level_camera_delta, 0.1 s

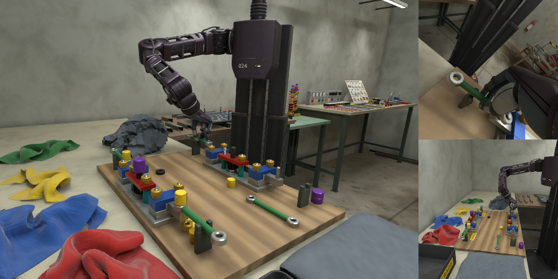R -28 234 917, -4 100 0, 80 3 59, 7, tips 12 29 104, 20 49 105, 5 49 105, -8 34 48, -18 34 43. Base. Camera 319, 1 25 97, 100 -3 0

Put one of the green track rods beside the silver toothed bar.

R500501499500500500493t500511496i499495499m500495498r500499501l500500500 B500500500
